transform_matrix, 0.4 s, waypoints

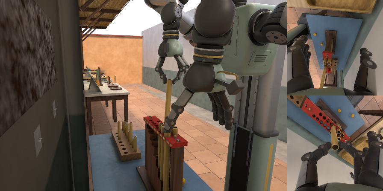R 413 77 486, 0 2 -100, -73 69 1, 15, tips 0 -18 145, 23 82 143, 0 15 147, -23 82 143. L 475 356 416, -1 -17 -99, 100 -1 -1, 126, tips 0 76 145, 23 -74 147, 0 -74 147, -23 -74 147. Base. Camera 728 721 567, -30 -93 -20, -95 31 0
right matrix: -0.686 -0.728 -0.002 0.413 -0.727 0.686 0.016 0.077 -0.010 0.013 -1.000 0.486; gripper: 0.015; thumb: 0.000 -0.018 0.145; index: 0.023 0.082 0.143; middle: 0.000 0.015 0.147; ring: -0.023 0.082 0.143
left matrix: 0.005 1.000 -0.012 0.475 0.986 -0.007 -0.168 0.356 -0.168 -0.011 -0.986 0.416; gripper: 0.126; thumb: 0.000 0.076 0.145; index: 0.023 -0.074 0.147; middle: 0.000 -0.074 0.147; ring: -0.023 -0.074 0.147
base: 0.000 0.000 0.000

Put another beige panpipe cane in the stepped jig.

right matrix: -0.692 -0.721 -0.029 0.417 -0.721 0.691 0.048 0.082 -0.014 0.054 -0.998 0.475; gripper: 0.000; thumb: 0.000 -0.013 0.143; middle: 0.000 0.007 0.144; ring: -0.023 0.083 0.143
left matrix: 0.005 1.000 -0.013 0.476 0.986 -0.007 -0.167 0.356 -0.167 -0.012 -0.986 0.415
